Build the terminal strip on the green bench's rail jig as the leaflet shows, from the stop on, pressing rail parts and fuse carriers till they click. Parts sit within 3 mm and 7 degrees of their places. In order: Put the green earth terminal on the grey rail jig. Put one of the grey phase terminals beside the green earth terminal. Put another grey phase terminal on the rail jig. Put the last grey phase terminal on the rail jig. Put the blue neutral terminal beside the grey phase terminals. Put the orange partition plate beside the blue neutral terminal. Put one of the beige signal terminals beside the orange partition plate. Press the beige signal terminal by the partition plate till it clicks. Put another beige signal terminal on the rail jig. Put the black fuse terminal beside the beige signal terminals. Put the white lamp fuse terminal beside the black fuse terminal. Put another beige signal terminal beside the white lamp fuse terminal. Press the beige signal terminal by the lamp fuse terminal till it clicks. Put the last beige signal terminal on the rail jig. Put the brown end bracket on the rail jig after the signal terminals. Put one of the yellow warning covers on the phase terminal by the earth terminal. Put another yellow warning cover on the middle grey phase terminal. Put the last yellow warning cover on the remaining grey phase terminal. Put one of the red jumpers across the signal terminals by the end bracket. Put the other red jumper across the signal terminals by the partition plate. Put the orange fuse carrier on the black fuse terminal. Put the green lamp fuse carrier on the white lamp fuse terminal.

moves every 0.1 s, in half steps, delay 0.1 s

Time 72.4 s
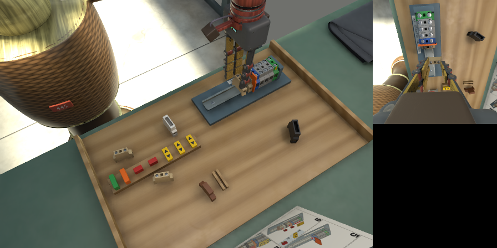C559 R524631363502600496550495413033e451485383

R509526526502498499500
R503514509
hold
R498494501
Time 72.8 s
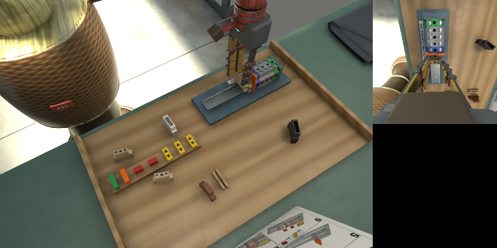C559 R526636368502600497551496414033e455488386

hold
hold
R501498502
R501500502
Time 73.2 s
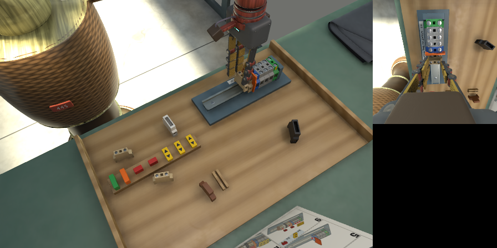C559 R526636368502600497551496414033e455488386

R501500504
R501500504
R499504503
R496506501
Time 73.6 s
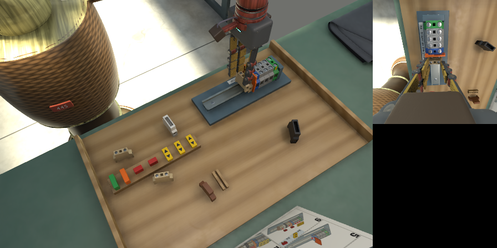C559 R527637368502600497551496414033e456489386

R496508501500502500500
R496508501
R496508501
R494506502
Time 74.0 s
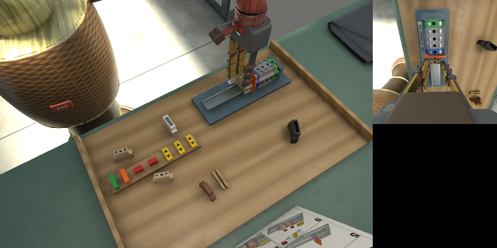C559 R527639368502600497550496414033e457490386

R494512502
R494516502
R492518503
R489522506498500501500
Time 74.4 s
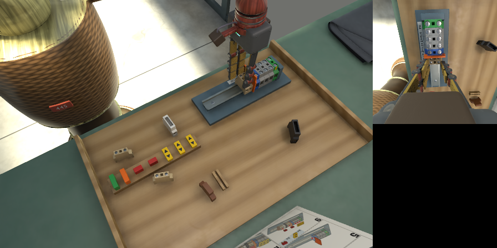C559 R527639368503600497551496414033e457491385

R489526506
R489530506
R500498500500500500500
R497496503501500502500
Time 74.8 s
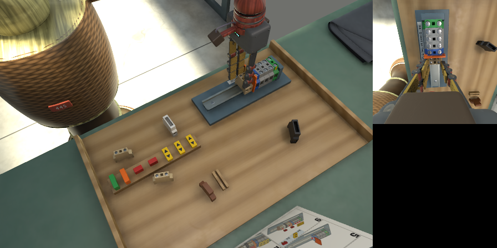C559 R527640368504600496551495414033e457491385

R497496503
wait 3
R497496503500502500519
R495496504
R495494504
hold
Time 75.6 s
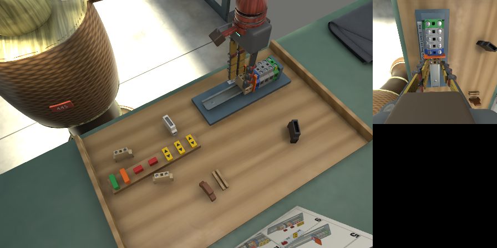C559 R527640368502600496551495414033e457490386

hold
hold
hold
R497494503500500500500
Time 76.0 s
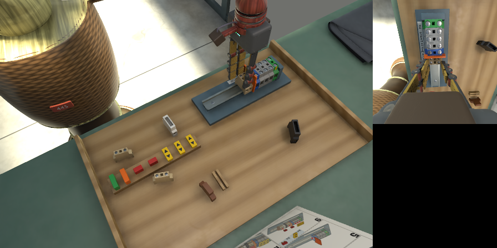C559 R527639368502600496551496414036e457490386

hold
R498498501
hold
R496482501
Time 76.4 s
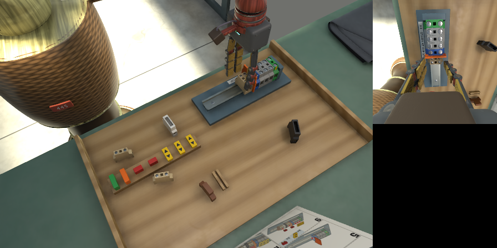C559 R527639369502600496551496414052e457490386

R498462501
R504438494
R512426485500502500500
R533436461501510502500
